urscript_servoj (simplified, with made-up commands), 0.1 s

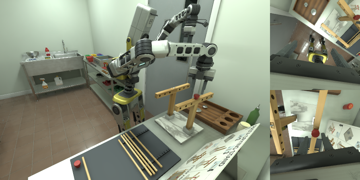R joints 122 15 -118 65 -55 88 133, 530 -103 310, 0 0 -100, 100 -3 0, 40. L joints 157 22 -126 78 -32 103 -137, 380 136 501, 0 0 -100, 0 -100 0, 110. Torso joints 479. Base. Camera 604 -780 602, -52 73 -44, 81 58 0
right: servoj([2.1216, 0.2592, -2.0574, 1.1269, -0.9540, 1.5382, 2.3197])
right: rq_move(162)
left: servoj([2.7453, 0.3774, -2.1961, 1.3669, -0.5529, 1.7936, -2.3920])
left: rq_move(0)
set_torso([0.479])
set_base([0.000, 0.000, 0.0000])

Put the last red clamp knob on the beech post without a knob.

right: servoj([2.1726, 0.3467, -2.0616, 1.2361, -0.9646, 1.5376, 2.3338])
left: servoj([2.7456, 0.3757, -2.1955, 1.3665, -0.5521, 1.7937, -2.3908])
set_base([0.000, 0.000, -0.0001])
